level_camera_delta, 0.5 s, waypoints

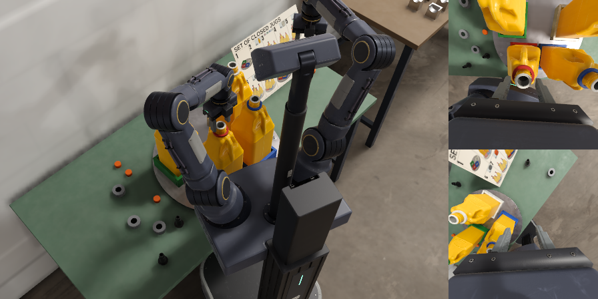R 282 1130 1253, 0 100 0, 99 0 -12, 53. L -16 1245 1001, 0 100 0, 74 0 67, 53. Base. Camera 1620, 0 81 58, 100 0 0

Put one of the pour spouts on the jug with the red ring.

R500500500500500500500 L478470519500500500489
